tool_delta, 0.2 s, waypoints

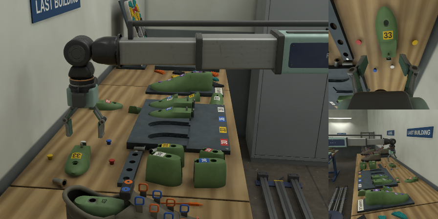R -208 439 1028, 1 100 1, -100 1 9, 76. Camera 517, 1 34 94, 100 -2 0

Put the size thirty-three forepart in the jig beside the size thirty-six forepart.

R530516512500500496500
